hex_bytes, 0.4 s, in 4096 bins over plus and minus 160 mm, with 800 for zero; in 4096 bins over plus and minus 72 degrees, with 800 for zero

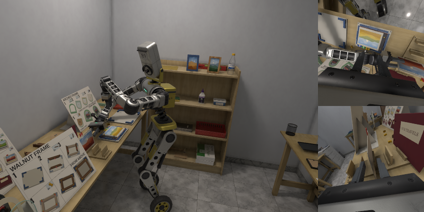R -431 754 1401, -14 25 -96, -96 20 19, 34. L -331 579 1531, 5 96 26, -19 26 -95, 36. Base. Camera 846, 2 34 94, 100 -6 0

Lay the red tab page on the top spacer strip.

800800800800800800FFE800800800800800800AC8800800800
